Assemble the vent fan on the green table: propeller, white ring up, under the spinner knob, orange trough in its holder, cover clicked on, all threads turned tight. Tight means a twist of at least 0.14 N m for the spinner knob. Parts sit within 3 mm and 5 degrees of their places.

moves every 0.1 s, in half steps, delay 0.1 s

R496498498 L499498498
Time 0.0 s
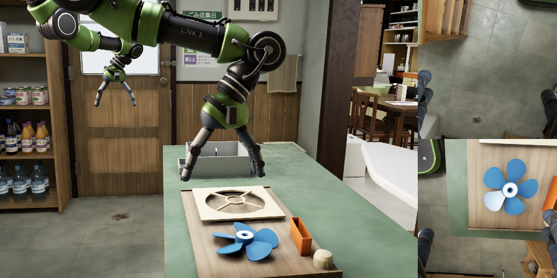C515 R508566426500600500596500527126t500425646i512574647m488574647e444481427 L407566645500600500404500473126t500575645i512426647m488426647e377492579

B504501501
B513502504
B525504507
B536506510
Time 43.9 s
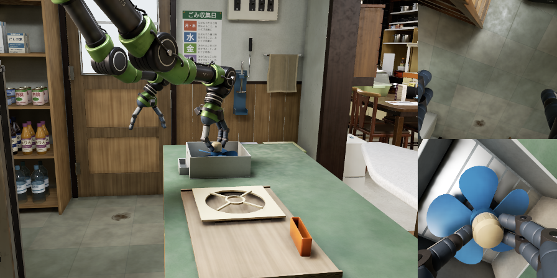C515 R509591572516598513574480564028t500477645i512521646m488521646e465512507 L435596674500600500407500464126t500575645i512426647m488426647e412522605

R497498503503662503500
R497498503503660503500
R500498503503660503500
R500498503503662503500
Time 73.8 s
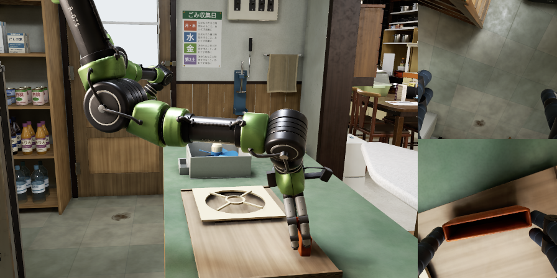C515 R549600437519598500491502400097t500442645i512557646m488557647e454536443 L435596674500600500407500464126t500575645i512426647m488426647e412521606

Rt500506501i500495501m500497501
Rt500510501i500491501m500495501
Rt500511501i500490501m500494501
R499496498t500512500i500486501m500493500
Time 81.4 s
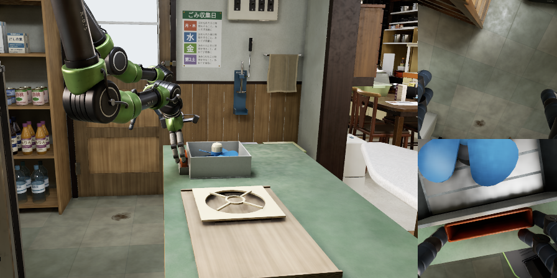C515 R479599569519598502499502400087t500447645i512558646m488544647e433539472 L435596674500600500407500464126t500575645i512426647m488426647e412522606

R499514498t500507501i500487501m500503500
R499514498t500505501i500489501m500505500
R499512498
R500510497t500509500i500486501m500501500
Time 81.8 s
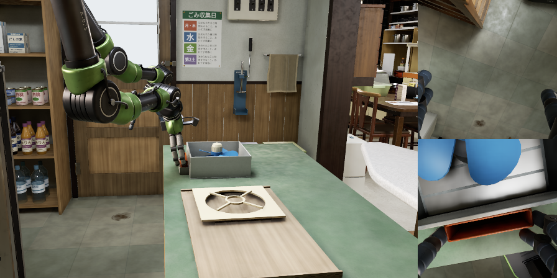C515 R479601569519598502499502400090t500445646i512557646m488547647e433539472 L435596674500600500407500464126t500575645i512426647m488426647e412522606

Rt500513500i500483501m500496500
hold
Ri500482501
Ri500484501m500499500
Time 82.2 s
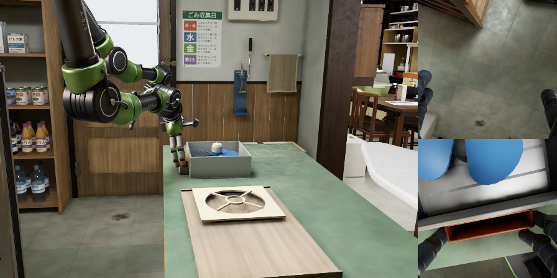C515 R479602570519598502499502400087t500447645i512557646m488545647e433539472 L435596674500600500407500464126t500575645i512426647m488426647e412522606

Rt500508501i500486501m500502500
Rt500506501i500488501m500504500
R499498498t500505501i500489501
hold
Rt500506500
Ri500489501
Rt500504500i500493501
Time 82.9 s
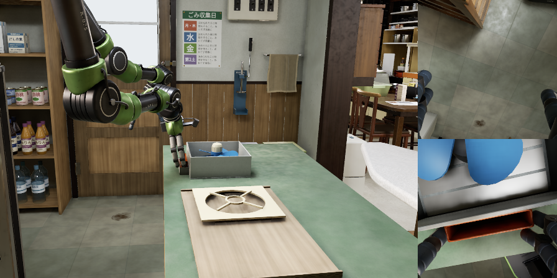C515 R479602570519598502499502400090t500446645i512558646m488548647e433539472 L435596674500600500407500464126t500575645i512426647m488426647e412522606

Rt500501500i500499500
Rt500499500i500501500m500501500
Rt500497500i500502500m500503500
Rt500496500i500503500m500504500
Rt500493500i500506500m500510500
Ri500504500m500511499
Ri500501500
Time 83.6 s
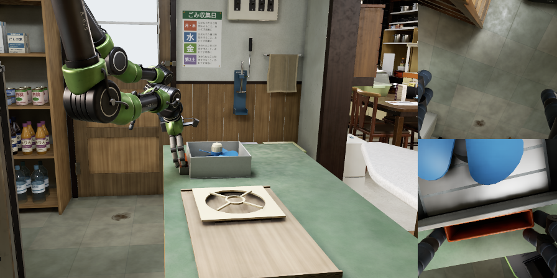C515 R479602570519598502499502400099t500441645i512562646m488552648e433539472 L435596674500600500407500464126t500575645i512426647m488426647e412522606

Rm500505499
Ri500498500
R497490497
R496470495m500501500
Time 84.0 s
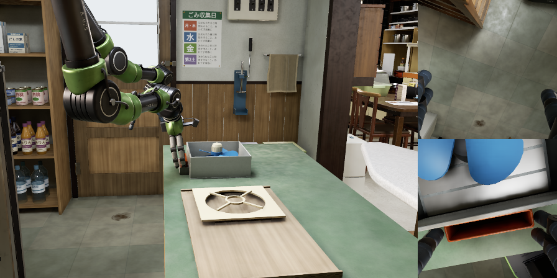C515 R479602570519598502499502400107t500437645i512562646m488561647e433539472 L435596674500600500407500464126t500575645i512426647m488426647e412522606

R495442494
R495410488
R502396469
R524404432498498504500
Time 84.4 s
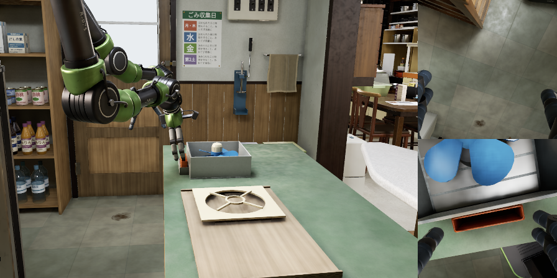C515 R479593569519598502499502400107t500437645i512562646m488562647e433539471 L435596674500600500407500464126t500575645i512426647m488426647e412522606

R543428397498496507500
R562458370497494508500
R569482356495492510500
R575496351495492510500
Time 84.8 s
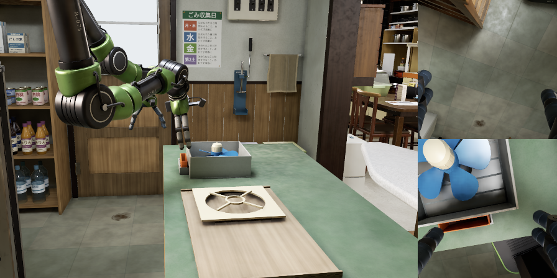C515 R485582554516599502501501400107t500437645i512562646m488562647e432540464 L435596674500600500407500464126t500575645i512426647m488426647e412522606

R575502351495492510500
R575504351498492510500
R574504350498494510500
R574504350498494510500
